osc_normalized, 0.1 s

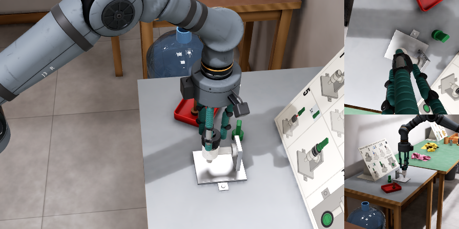R 646 111 118, 0 0 -100, 37 93 0, 41. Camera 485 -597 936, 7 69 -72, 99 -11 -1

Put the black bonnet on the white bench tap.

[0.000, -0.002, -0.008, 0.000, 0.000, 0.000, 0.47]
